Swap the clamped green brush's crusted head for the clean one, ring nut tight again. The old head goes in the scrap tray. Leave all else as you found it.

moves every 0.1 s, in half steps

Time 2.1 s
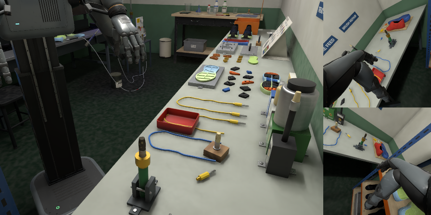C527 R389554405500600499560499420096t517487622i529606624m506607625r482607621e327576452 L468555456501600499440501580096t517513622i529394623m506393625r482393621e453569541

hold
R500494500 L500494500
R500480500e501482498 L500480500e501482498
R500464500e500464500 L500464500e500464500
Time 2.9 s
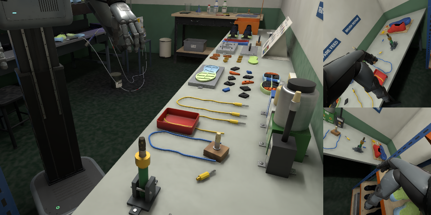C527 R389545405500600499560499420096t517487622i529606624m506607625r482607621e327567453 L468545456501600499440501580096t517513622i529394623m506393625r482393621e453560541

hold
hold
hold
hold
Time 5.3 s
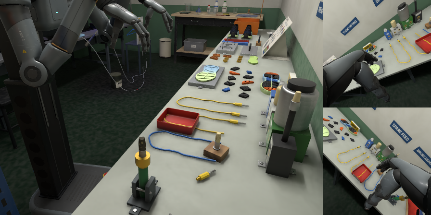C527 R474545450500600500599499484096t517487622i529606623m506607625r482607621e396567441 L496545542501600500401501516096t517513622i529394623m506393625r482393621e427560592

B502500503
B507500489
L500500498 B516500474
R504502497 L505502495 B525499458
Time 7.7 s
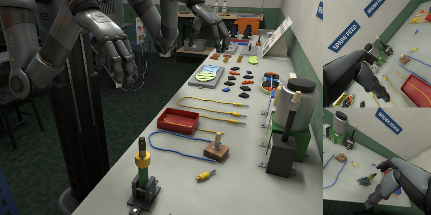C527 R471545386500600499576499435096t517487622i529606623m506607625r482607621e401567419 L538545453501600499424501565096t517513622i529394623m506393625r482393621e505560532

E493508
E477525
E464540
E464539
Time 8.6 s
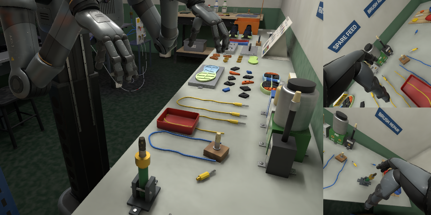C527 R471545386500600499576499435096t517487622i529606623m506607625r482607621e401567419 L538545452501600499424501565096t517513622i529394623m506393625r482393621e505560532

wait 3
Lr501508501
Lr503537497
Lr505562472
Lr504556453
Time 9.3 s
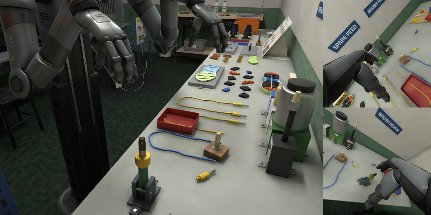C527 R471545386500600499576499435096t517487622i529606623m506607625r482607621e401567419 L538545452501600499424501565096t517513622i529394623m506393625r486445607e505560532

Lr502529451
hold
Lr500499490
Lr500499497
hold
Rr501492501
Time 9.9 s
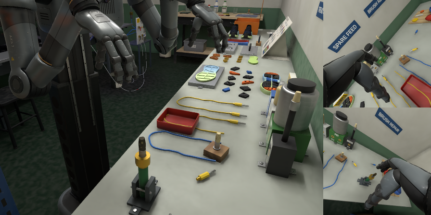C527 R471545386500600499576499435096t517487622i529606623m506607625r482607621e401567419 L538545452501600499424501565096t517513622i529394623m506393625r487459568e505560532

Rr503463497
Rr505438472
Rr504446451
Rr502471455
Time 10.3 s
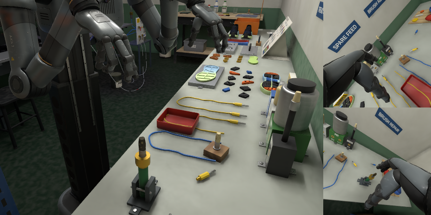C527 R471545386500600499576499435096t517487622i529606623m506607625r486555607e401567419 L538545452501600499424501565096t517513622i529394623m506393625r487459567e505560532

Rr500493475
hold
Rr500500494
R507504493500508500500t500505502i499495501m500494500
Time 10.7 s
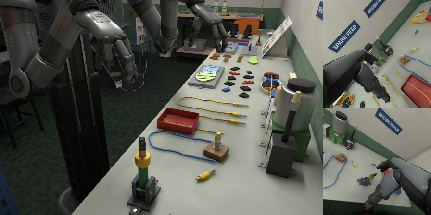C527 R471545386500600499576499435096t517487622i529606623m506607625r487539570e401567419 L538545452501600499424501565096t517513622i529394623m506393625r487459567e505560532

R519512479500520500500t500511502i499489501m500489500
R532520464500534500500t500511502i499489501m500488500
R543524455500544500500t500511500i499488500m500488500
R548528449500550500500t500510500i499488500m500488500e528484466
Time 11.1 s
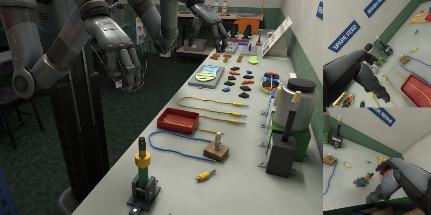C527 R478548379500600500559500419078t517499624i528593625m506594625r487540567e406566417 L538545452501600499424501565096t517513622i529394623m506393625r487459567e505560532

R549530445499556501500t500510500i499489500m500488500e532482461
R547530441497556500500t500512500i499489500m500488500e545482476
R548528446499554499500t500510500i500496500m500495500e545478473
R544524453499548499500t500503500i500496500m500495500e541476469
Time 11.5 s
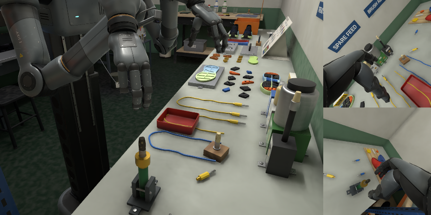C527 R488555367500600500521500402051t517512624i527580625m506580625r487540567e414561410 L538545452501600499424501565096t517513622i529394623m506393625r487459567e505560532

R536520460499540499500t500502500m500498500e539478481
R524514473499526499500
R508506488499512499500t500512498i500494499m500494498r500500498
Rt500500499i500499500m500499500r500500499
